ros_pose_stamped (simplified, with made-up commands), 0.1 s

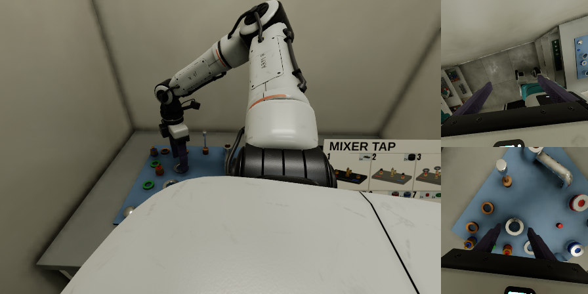R 328 -585 929, 0 0 -100, -65 76 0, 74. L 316 199 1378, 0 0 -100, 0 -100 0, 128. Base. Head -79 37. Camera 86 -86 1389, 15 -79 -60, -98 -18 0
right_pose: {position: {x: 0.3283, y: -0.5847, z: 0.9286}, orientation: {x: 0.349, y: -0.937, z: 0.000, w: 0.000}}
right_gripper: {position: 0.0743}
left_pose: {position: {x: 0.3158, y: 0.1986, z: 1.3777}, orientation: {x: 1.000, y: 0.000, z: 0.000, w: 0.001}}
left_gripper: {position: 0.1280}
base: {forward: 0.0000, left: 0.0000, turn_left: 0.000}
head: {pan: -1.387, tilt: 0.640}

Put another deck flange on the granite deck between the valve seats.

right_pose: {position: {x: 0.3284, y: -0.5847, z: 0.9078}, orientation: {x: 0.349, y: -0.937, z: 0.001, w: 0.000}}
left_pose: {position: {x: 0.3158, y: 0.1985, z: 1.3778}, orientation: {x: 1.000, y: 0.000, z: 0.000, w: 0.001}}
